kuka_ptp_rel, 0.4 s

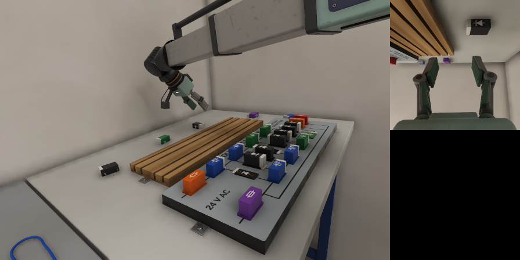R joints 11 83 172 172 -41 -87 -89, 798 -299 97, -16 -63 -76, 98 -16 -7, 57. Torso joints 702. Base. Camera 279 335 256, 63 -72 -30, -77 -63 -9

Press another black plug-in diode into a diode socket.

PTP_REL {A1 -1.18, A2 -2.92, A3 12.4, A4 12.3, A5 -5.98, A6 2.74, A7 4.56}
